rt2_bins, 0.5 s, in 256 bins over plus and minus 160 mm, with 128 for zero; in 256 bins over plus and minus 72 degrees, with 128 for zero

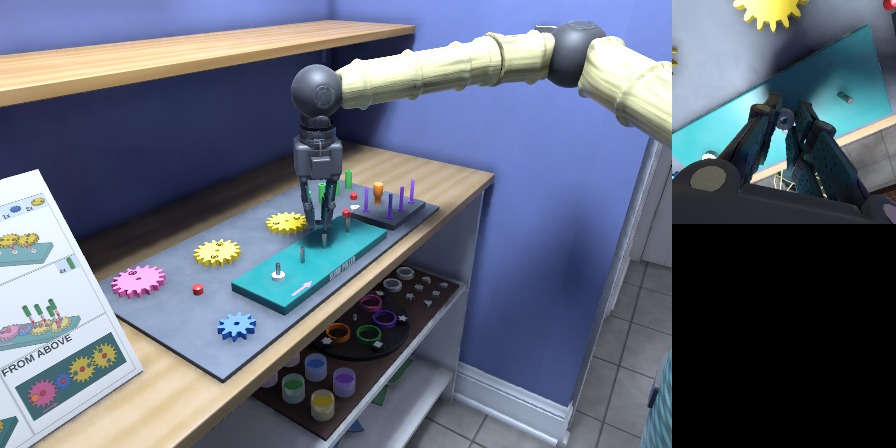R 768 -144 87, 1 0 -100, -65 -76 0, 17. Base. Camera 215 474 491, 57 -69 -45, -77 -64 0

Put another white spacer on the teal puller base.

0 114 132 128 128 128 128 255 128 128 128
